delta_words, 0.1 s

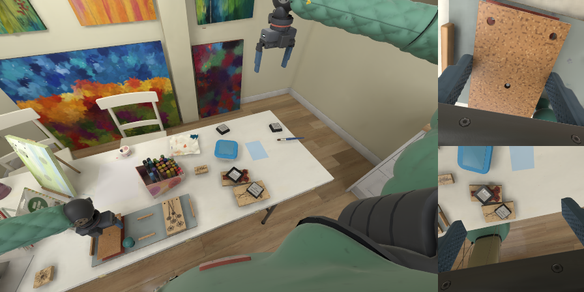R 199 284 649, 0 100 0, 94 0 35, 110. L -465 769 194, 0 100 0, 93 0 36, 84. Base. Camera 833, 0 76 65, 100 0 0

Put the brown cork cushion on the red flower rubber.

R right 0 tipaway 0 L down 6 close 10 B500500500
